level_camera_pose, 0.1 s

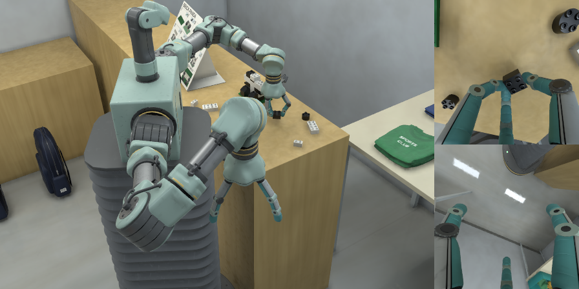R 26 757 792, 0 100 0, 88 0 48, 142, tips 0 -82 147, 71 41 147, -71 41 147. L 171 1050 1615, 0 100 0, 99 0 -13, 18, tips 0 38 146, 5 -4 144, -5 -4 144. Base. Camera 2048, -3 59 80, 100 5 0
R506689448500600500588500548142t500500500i500500500m500500500 L543763654500600500599500487018t500500500i500500500m500500500 B500500500

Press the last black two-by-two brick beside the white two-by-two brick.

L539754665500600500600500504022t500477492i476515480m523515480
